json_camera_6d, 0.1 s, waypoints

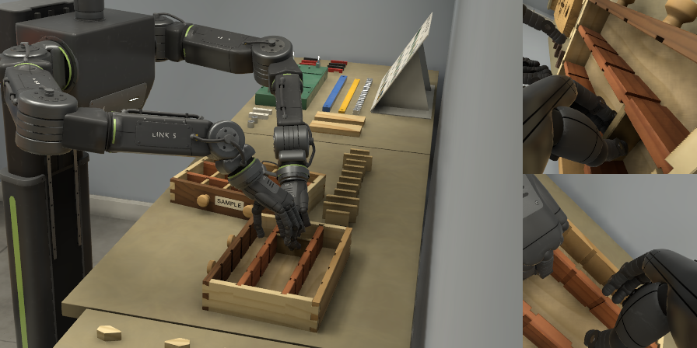R 25 108 1380, -2 92 38, 98 9 -17, 39, tips 13 14 104, 18 65 106, 3 65 105, -10 65 103, -23 67 91. L 67 133 1492, 28 93 24, 32 -32 89, 7, tips 13 -30 105, 20 -49 106, 6 -49 106, -8 -36 47, -18 -35 43. Base. Camera 720, 4 -93 -38
{"right": {"position": [0.025, 0.108, 1.380], "rotation": [0.196, -0.372, 0.907, 0.980, 0.092, -0.174], "gripper": 0.039, "thumb": [0.013, 0.014, 0.104], "index": [0.018, 0.065, 0.106], "middle": [0.003, 0.065, 0.105], "ring": [-0.010, 0.065, 0.103], "little": [-0.023, 0.067, 0.091]}, "left": {"position": [0.067, 0.133, 1.492], "rotation": [-0.906, 0.176, 0.386, 0.317, -0.324, 0.891], "gripper": 0.007, "thumb": [0.013, -0.030, 0.105], "index": [0.020, -0.049, 0.106], "middle": [0.006, -0.049, 0.106], "ring": [-0.008, -0.036, 0.047], "little": [-0.018, -0.035, 0.043]}, "base": [0.000, 0.000, 0.000]}

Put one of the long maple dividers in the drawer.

{"right": {"position": [0.025, 0.108, 1.380], "rotation": [0.196, -0.370, 0.908, 0.980, 0.093, -0.174], "gripper": 0.039, "thumb": [0.012, 0.014, 0.104], "index": [0.018, 0.065, 0.106], "middle": [0.003, 0.064, 0.105], "ring": [-0.010, 0.066, 0.103], "little": [-0.023, 0.067, 0.091]}, "left": {"position": [0.068, 0.126, 1.489], "rotation": [-0.908, 0.170, 0.382, 0.316, -0.320, 0.893], "gripper": 0.019, "thumb": [0.013, -0.021, 0.104], "index": [0.019, -0.057, 0.105], "middle": [0.006, -0.057, 0.105], "ring": [-0.008, -0.035, 0.050], "little": [-0.018, -0.033, 0.045]}, "base": [0.000, 0.001, -0.001]}
